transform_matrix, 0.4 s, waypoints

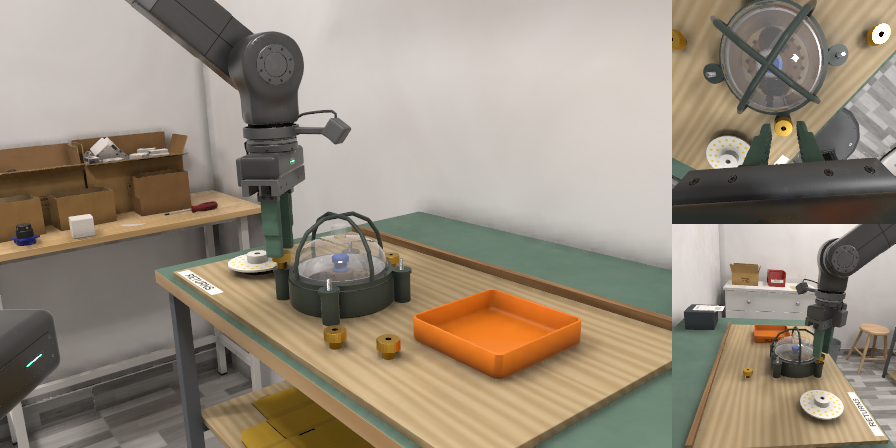R 473 152 84, 0 0 -100, -16 -99 0, 31. Camera 616 -608 298, -9 97 -24, 100 8 -5
matrix: 0.988 -0.158 0.003 0.473 -0.158 -0.988 -0.002 0.152 0.003 0.001 -1.000 0.084; gripper: 0.031

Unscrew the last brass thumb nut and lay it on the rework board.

matrix: 0.903 -0.430 -0.001 0.472 -0.430 -0.903 0.004 0.152 -0.003 -0.004 -1.000 0.079; gripper: 0.000
